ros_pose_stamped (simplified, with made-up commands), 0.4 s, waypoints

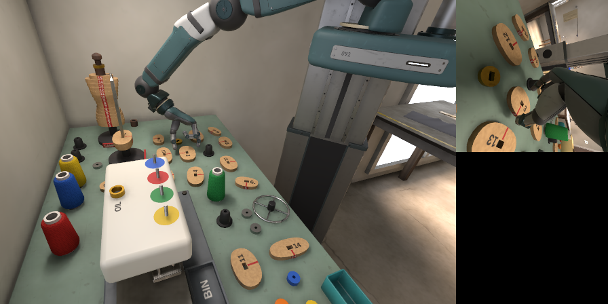R 143 -444 37, 36 33 -87, -67 74 0, 45, tips 15 5 125, 15 88 125, 6 43 74. Base. Camera 741 -44 478, -78 -31 -54, -41 91 7
pose: {position: {x: 0.1432, y: -0.4442, z: 0.0368}, orientation: {x: -0.348, y: 0.902, z: 0.092, w: 0.237}}
gripper: {position: 0.0452}
thumb: {thumb_x: 0.0147, thumb_y: 0.0054, thumb_z: 0.1245}
index: {index_x: 0.0147, index_y: 0.0878, index_z: 0.1255}
middle: {middle_x: 0.0061, middle_y: 0.0433, middle_z: 0.0740}
base: {forward: 0.0000, left: 0.0000, turn_left: 0.000}

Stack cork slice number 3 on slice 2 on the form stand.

pose: {position: {x: 0.1435, y: -0.4445, z: 0.0151}, orientation: {x: -0.350, y: 0.902, z: 0.092, w: 0.237}}
gripper: {position: 0.0382}
thumb: {thumb_x: 0.0147, thumb_y: 0.0093, thumb_z: 0.1245}
index: {index_x: 0.0147, index_y: 0.0812, index_z: 0.1255}
middle: {middle_x: 0.0061, middle_y: 0.0433, middle_z: 0.0741}
base: {forward: 0.0001, left: 0.0000, turn_left: 0.000}
